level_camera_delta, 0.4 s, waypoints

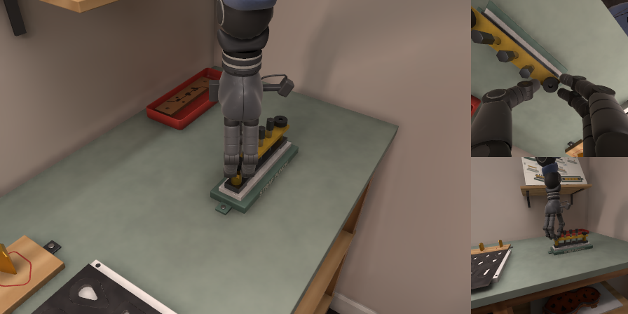R 19 446 556, 0 100 0, 8 0 -100, 34, tips 0 -29 176, 15 28 178, -15 27 178. Base. Camera 1403, 2 62 78, 100 -4 0

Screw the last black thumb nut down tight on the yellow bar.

R500467499500500500503t500498500i500499500m500502500 B500500500
